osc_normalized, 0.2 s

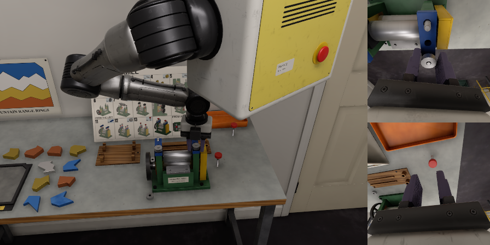R 369 -300 189, 0 0 -100, -52 -86 0, 30. L 207 19 178, 0 0 -100, -68 -73 0, 30. Base. Camera -422 521 830, 66 -48 -57, -59 -81 -1

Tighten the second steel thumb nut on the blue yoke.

[0.000, 0.000, 0.000, 0.000, 0.000, 0.000, 0.37, 0.000, 0.000, 0.000, 0.000, 0.000, 0.000, 0.15, 0.000, 0.000, 0.000]
